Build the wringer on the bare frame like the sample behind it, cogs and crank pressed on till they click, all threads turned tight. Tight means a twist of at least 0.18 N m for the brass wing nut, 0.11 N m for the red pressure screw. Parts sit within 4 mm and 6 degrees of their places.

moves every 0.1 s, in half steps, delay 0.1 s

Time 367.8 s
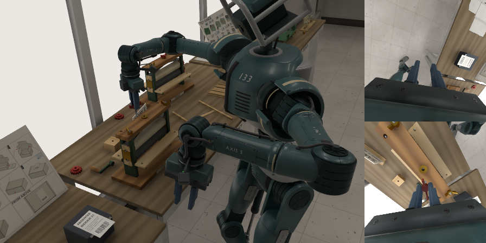C531 R446680573499600500560500420016e484639637 L492677430484599497410487543028e567626397

R505498497500486500500
R502500498500494500500
hold
R500500500
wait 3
R514504513
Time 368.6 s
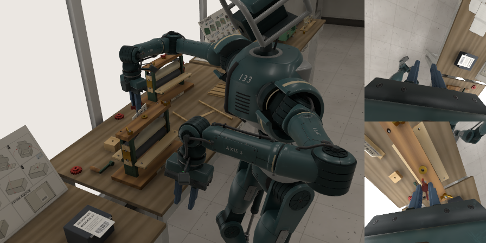C531 R447680572499600500566500424016e484639637 L492677430484599497410487543028e567626397

R526510524
R529514526
R522514521
R512516511
R504516503
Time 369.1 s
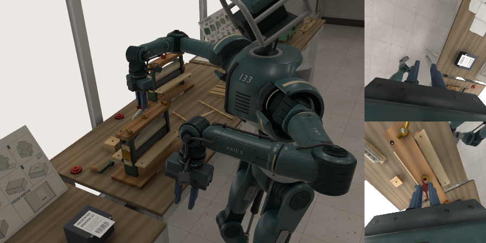C531 R453683578499600500565501424016e490640642 L492677430484599497410487543028e567626397

R500516500
R500520500
R500522500
R500522500
R500520500
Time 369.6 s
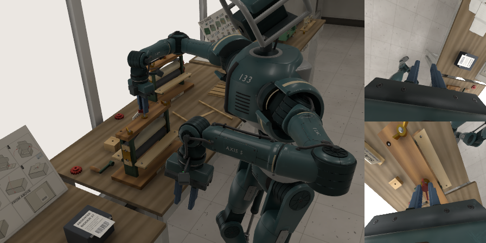C531 R453689578499600500565501424016e490642643 L492677430484599497410487543028e567626397

R500514500
R500506500
hold
hold
R500504500500548500500
R500502502500598500500
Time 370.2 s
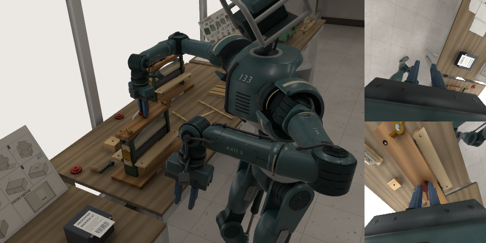C531 R453691578499600500562500421016e490643643 L492677430484599497410487543028e567626397

R500502502500614500500
R500502502500618500500
R500502502500618500500e500494500
R500502502500618500500
R502502502500616500500
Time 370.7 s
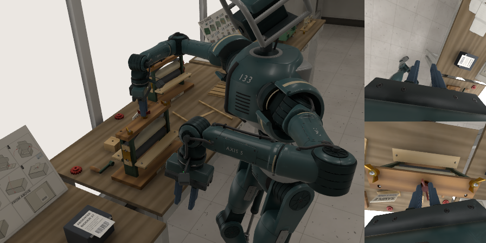C531 R453691578499600500461499408016e490642643 L492677430484599497410487542028e567626397

R502502502500616500500
R502502502500618500500
R502502502500618500500
R502502502500616500500
R502502502500618498500
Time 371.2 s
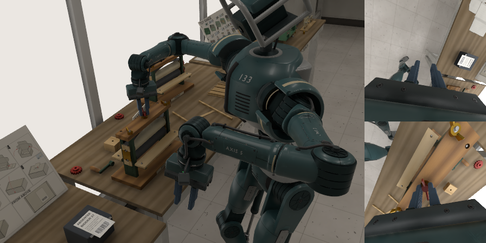C531 R453691577498600500400498493016e490643642 L492677430484599497410487543028e567626397

R502502502500616498500e500498500
R502502502500616500500
R504502503500618500500
R504502503500618498500
R504502503500616498500
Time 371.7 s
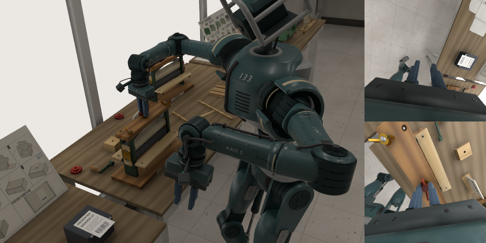C531 R453691578499600500448499586016e490644642 L492677430484599497410487543028e567625397

R504502501500614498500
R504502501500616498500e498494500
R504502501500618498500
R502502500500616498500
R502502500498616500500
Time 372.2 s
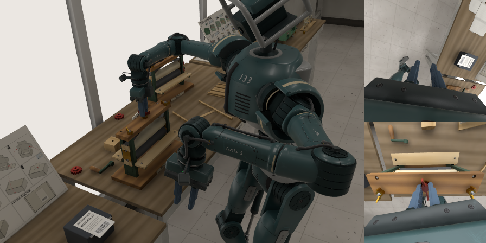C531 R453691578499600501552500585016e490643642 L492677430484599497410487542028e567626397

R502502500498616500500
R502502500500616498500
R502502500500616498500
R502502500500606500500
R502502500500566500500
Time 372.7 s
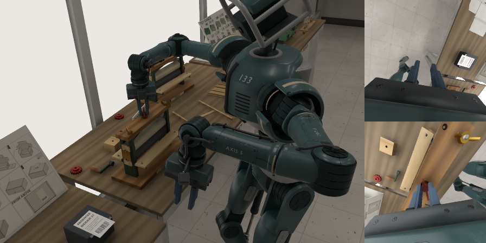C531 R453691578499600500600501494016e490644643 L492677430484599497410487543028e567626397

R502502500498524498540
R500502500500504500540
R500502500500500500539
hold
hold
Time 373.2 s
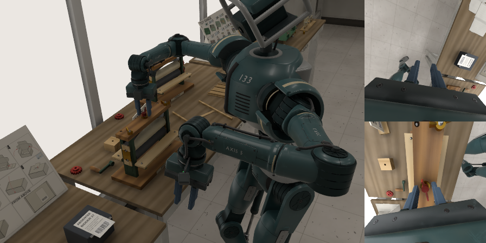C531 R453691578499600500596501474041e490645643 L492677430484599497410487543028e567626397

hold
hold
hold
R500500500500492500500
R500498500500454500500
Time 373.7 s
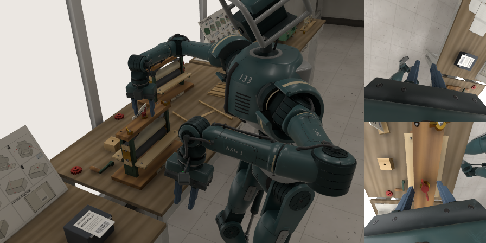C531 R453691578499600500597501475058e490645643 L492677430484599497410487543028e567626397

R500498500500414500500e500494500
R500498500500396500500
R500500500500390500500
R500500500500390500500
R500500500500392500500
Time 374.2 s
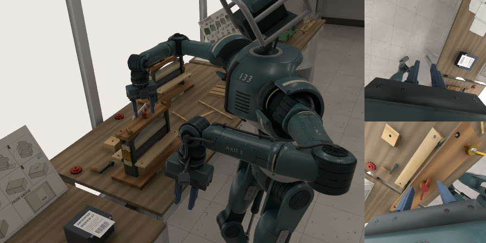C531 R453691578500600500583500556058e490644642 L492677430484599497410487543028e567626397

R500500500500392500500e498492500
R500500500500390500500
R500498500500390500500
R500500500500390500500
R500502500500390500500
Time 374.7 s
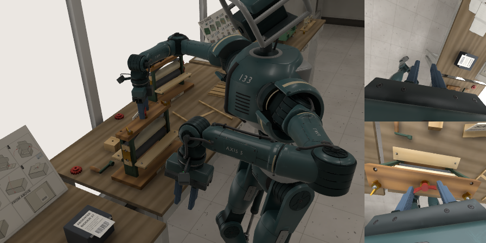C531 R453691578500600501494499600058e490643642 L492677430484599497410487543028e567626397

R500500500498392500500
R500500500498390500500
R500500500500392500500e502494502
R500500500500392500500
R500500500500392500500
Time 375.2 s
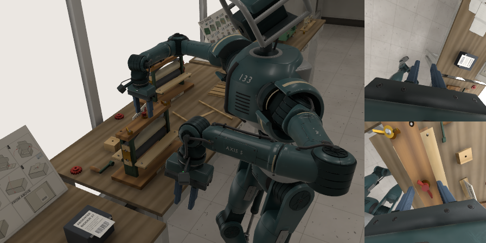C531 R453691578499600501411499546058e490643642 L492677430484599497410487543028e567626397

R500500500500390500500
R500500500500398500500
R500500500500436500500
hold
hold
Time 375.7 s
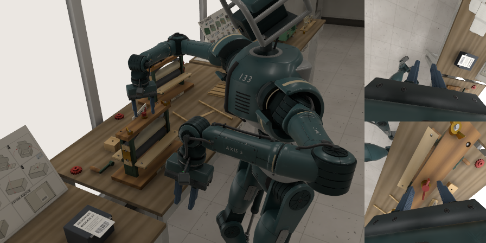C531 R453691578499600501405499469058e490643642 L492677430484599497410487543028e567626397

hold
R500500500500454500500
R500500500500408500500
R500500500500394500500e503496505
R500500500500392500500
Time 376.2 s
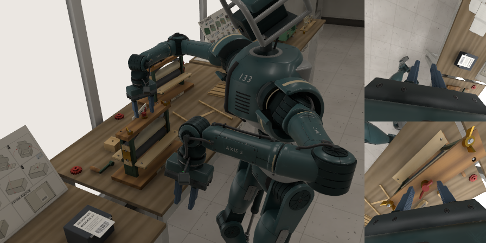C531 R453691578499600501427499431058e490643643 L492677430484599497410487543028e567626397

R500500500500390500500
R500500500500392500500
R500500500500392500500
R500500500500392500500e500496500
R500500500500390500500
